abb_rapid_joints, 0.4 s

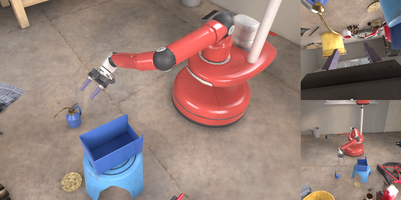R joints -5 91 -63 90 -25 -79 63, 693 -281 288, 87 10 -48, -13 99 -3, 69. Torso joints 140. Camera 1078 640 1252, -46 -51 -73, -77 64 3
MoveAbsJ [-5.1,91.3,-62.8,90.0,-24.9,-79.2,62.7], vmax, fine, tool0;
g_MoveTo 69.3;
Set_torso [140.4];

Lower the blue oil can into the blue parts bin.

MoveAbsJ [7.8,98.1,-69.7,65.7,-43.4,-70.5,77.4], vmax, fine, tool0;
Set_torso [138.3];
